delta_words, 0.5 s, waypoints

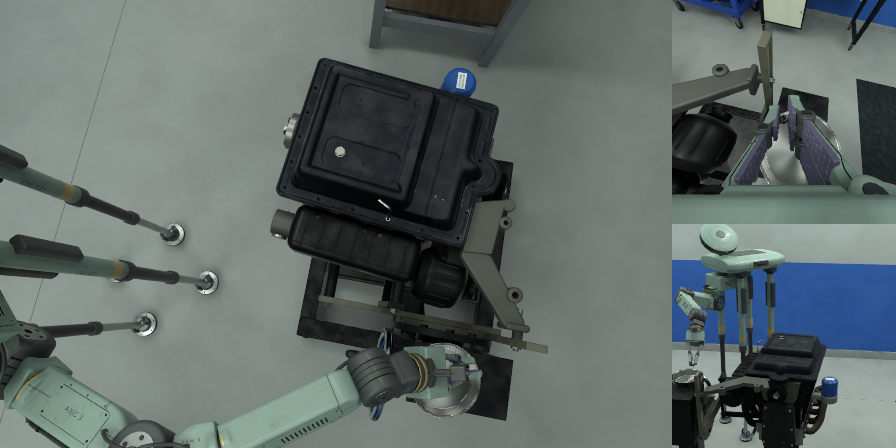R 246 888 -125, 77 64 -3, 3 -8 -100, 10. Camera 1885, 0 99 17, 100 0 0

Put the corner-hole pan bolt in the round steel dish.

R left 1 down 59 near 51 cw 2 close 2
